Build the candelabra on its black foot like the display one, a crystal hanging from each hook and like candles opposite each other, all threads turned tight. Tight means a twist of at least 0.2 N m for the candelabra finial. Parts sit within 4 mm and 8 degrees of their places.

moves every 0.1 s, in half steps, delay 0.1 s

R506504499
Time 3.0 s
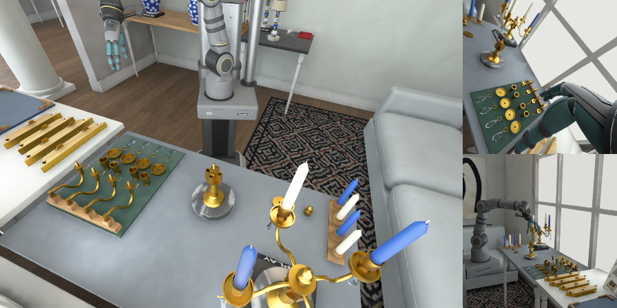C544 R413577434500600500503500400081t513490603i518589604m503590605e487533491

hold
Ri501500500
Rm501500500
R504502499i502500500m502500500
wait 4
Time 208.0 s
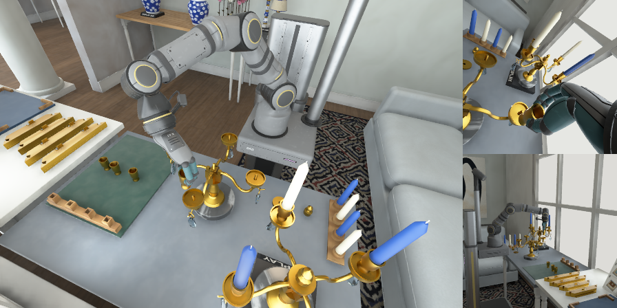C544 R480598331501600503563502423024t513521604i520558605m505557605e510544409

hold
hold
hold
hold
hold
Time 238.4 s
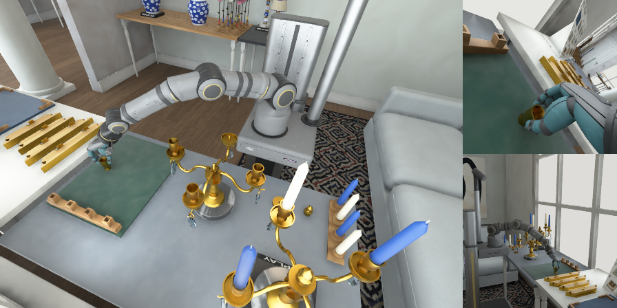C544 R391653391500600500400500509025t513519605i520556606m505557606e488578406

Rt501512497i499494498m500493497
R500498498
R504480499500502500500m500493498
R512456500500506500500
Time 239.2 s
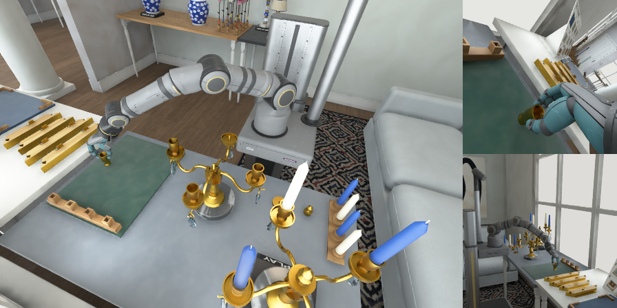C544 R394645390500600500401500514023t513520604i520556605m506556606e492569404

R603400499498530500500
R609402499498534498500
R615408498498534498500
R617414499500536498500
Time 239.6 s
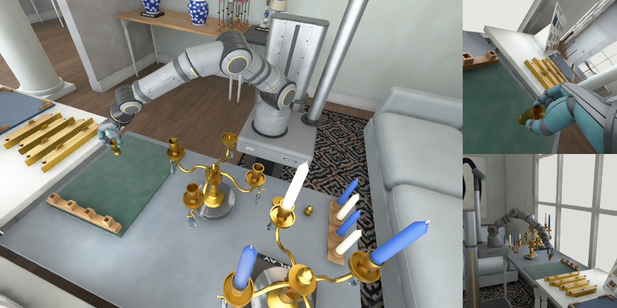C544 R409629390500600499404500529023t513520604i520556605m506556606e506552399

R623422499500536498500
R627428500500538498500
R632436498500538498500e601438541
R635444499500540498500
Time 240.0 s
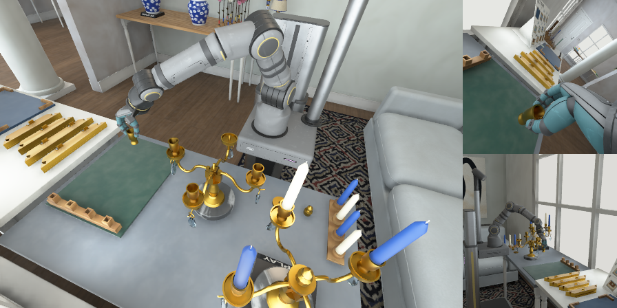C544 R428615390500600499411501546023t513520604i520556605m506556606e523541399

R637454499500540498500
R639460500500538498500
R642464498500538498500
R642468498500538498500
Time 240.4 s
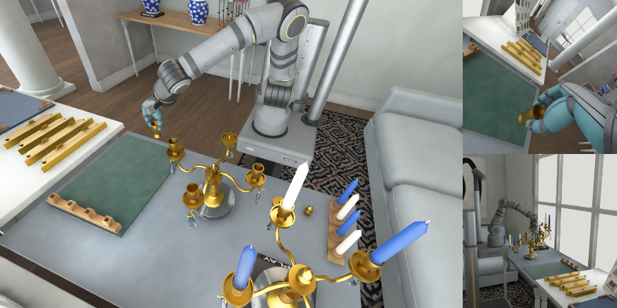C544 R446608390500600498421501562023t513520604i520556605m506556606e537533408

R642470498500538498500
R642472498500536498500
R644472498500534500500
R644474498500532500500
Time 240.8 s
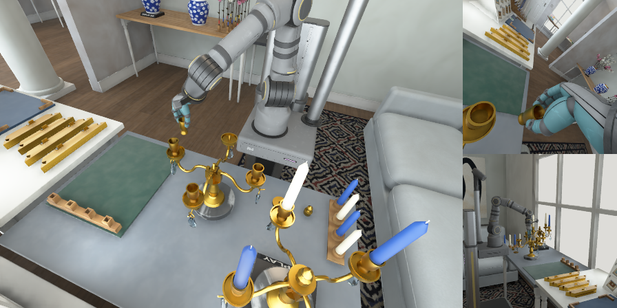C544 R471602390500600497437502578023t513520604i520556605m506556606e541529425

R642478498500532500500
R638486497500528498500
R617502499502524498500
R593516499502518498500
